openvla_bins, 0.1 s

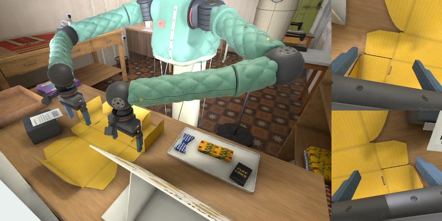R -388 37 765, 4 82 56, -86 -25 44, 110. L -148 120 651, -4 79 61, -86 -34 38, 110. Base. Camera 1390, 0 -81 -59

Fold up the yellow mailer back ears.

128 134 133 128 128 128 254 128 135 133 128 128 128 255 128 128 128
